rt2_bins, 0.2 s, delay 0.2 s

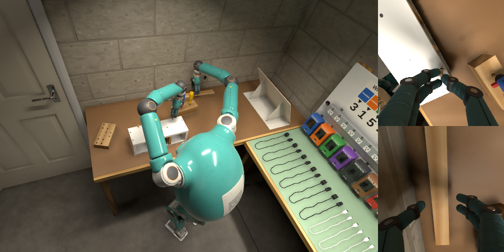R 546 -514 67, 0 -2 -100, -90 44 -1, 60, tips 0 -39 145, 12 37 147, -12 38 147. L 395 -142 164, 2 10 -99, 57 -82 -7, 0, tips 0 8 146, 12 -9 147, -12 -5 146. Base. Camera -257 578 1234, 38 -52 -77, -71 -69 12

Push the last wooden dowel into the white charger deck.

0 128 128 128 128 128 128 135 128 128 128 128 128 128 128 128 128 127 128 125 128 127 128 255 128 128 128 128 128 128 128 128 128 128 128 128
